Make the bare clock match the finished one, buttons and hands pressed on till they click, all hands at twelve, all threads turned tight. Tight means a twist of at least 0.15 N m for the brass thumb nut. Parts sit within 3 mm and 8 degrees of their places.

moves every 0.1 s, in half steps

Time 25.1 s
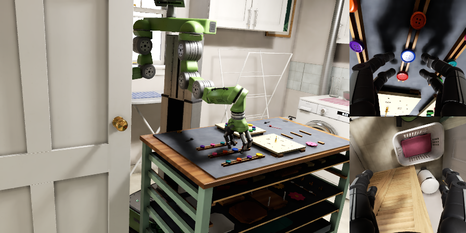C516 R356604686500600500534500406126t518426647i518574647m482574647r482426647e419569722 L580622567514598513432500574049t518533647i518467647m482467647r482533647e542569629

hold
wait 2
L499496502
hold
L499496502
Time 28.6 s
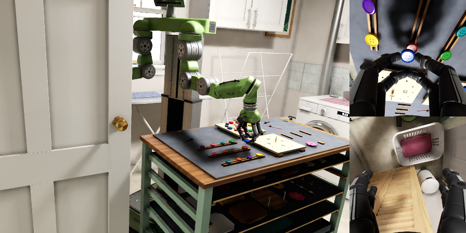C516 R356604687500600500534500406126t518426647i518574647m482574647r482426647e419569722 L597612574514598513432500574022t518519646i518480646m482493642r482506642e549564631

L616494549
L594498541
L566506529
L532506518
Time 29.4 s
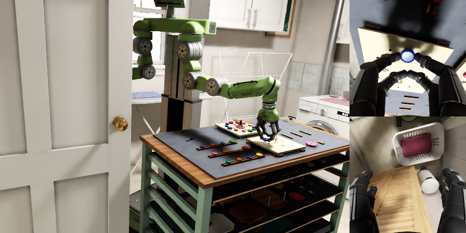C516 R356604687500600500534500406126t518426647i518574647m482574647r482426647e419569722 L618613582514598513432500574022t518518646i518480646m482493642r482506642e560564632

L501506503
L499510502499500502500
L499512504
L499508504
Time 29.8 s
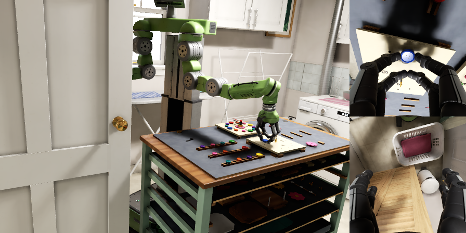C516 R357604686500600500534500406126t518426647i518574647m482574647r482426647e419569722 L618615582513598513432500574022t518518646i518480646m482493642r482506642e560565632

L499506504
L499504502
L499506502
L499506502
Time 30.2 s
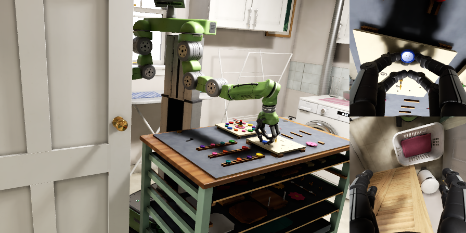C516 R356604687500600500534500406126t518426647i518574647m482574647r482426647e419569722 L618616582513598513432500574022t518518646i518480646m482493642r482506642e560565632

hold
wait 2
Lt500493498i500509497m500502499r500498499
L501496504t500501500i500501500m500501500r500499500
Li500499500m500499500r500501500
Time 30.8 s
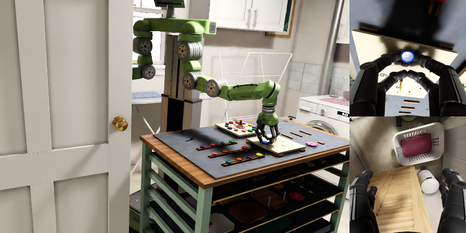C516 R356604687500600500534500406126t518426647i518574647m482574647r482426647e419569722 L618617582513598513432500574023t518519647i518480646m482493642r482506642e560566632

L499496502t500502500i500499500m500498500r500502500
L499492502t500502500i500498500m500497500r500503500
Re500498500 L499486502497500501500t500502500i500497500m500497500r500503500e503502499
L502482505497500503500t500503499i500496499m500496500r500504500
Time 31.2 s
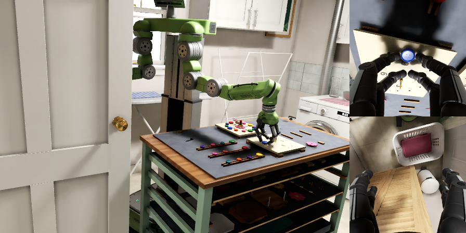C516 R356604686500600500534500406126t518426647i518574647m482574647r482426647e419569722 L618616582513598512432500574028t518522647i518478647m482490642r482509642e560566632

L506480508494500504500t500502500i500498500m500492502r500509502
L506484506494500504500m500490503r500511503
Lm500490504r500511504
Lm500493503
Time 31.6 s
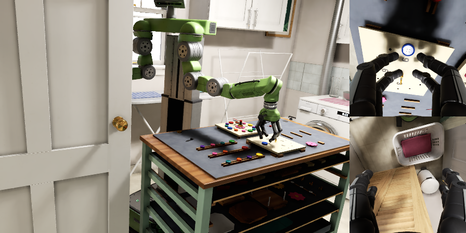C516 R357604687500600500534500406126t518426647i518574647m482574647r482426647e419569722 L619613583510599509433500574033t518524647i518475647m482481645r482519645e561565633

Lm500495502r500505502
Lt500497500i500503500m500501501r500499501
Lt500495500i500505500m500504500r500496500
L501500504t500495500m500505500r500495500
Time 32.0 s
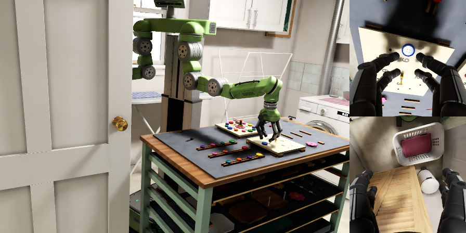C516 R356604686500600500534500406126t518426647i518574647m482574647r482426647e419569722 L619613583510599509433500574028t518522647i518478647m482479647r482521647e561565633

L501502504t500495500i500505500m500505500r500495500
Lt500495500i500505500m500505500r500495500
L499500502t500495500i500505500m500505500r500495500
L499500502t500495500i500505500m500505500r500495500
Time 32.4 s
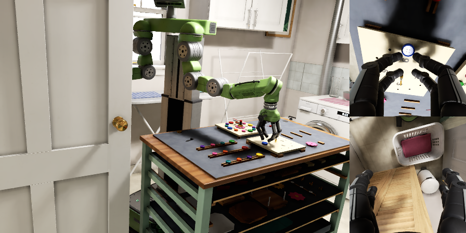C516 R356604687500600500534500406126t518426647i518574647m482574647r482426647e419569722 L619614583510599509433500574016t518515647i518483647m482485647r482515647e561565633

L499500502t500495500i500505500m500505500r500495500
Lt500495500i500505500m500505500r500495500
L499500504t500495500i500505500m500505500r500495500
L499502504t500495500i500505500m500505500r500495500
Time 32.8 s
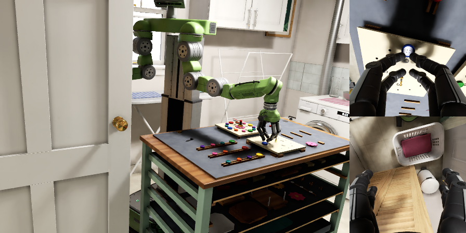C516 R356604686500600500534500406126t518426647i518574647m482574647r482426647e419569722 L619614583510599509433500574005t518509647i518489647m482490647r482510647e561565633

L499514502t500495500i500505500m500505500r500495500
L501526503t500496500i500505500m500505500r500495500
L499530502t500499499i500502499m500502499r500497499
L499540504t500493497i500509496m500510495r500490495
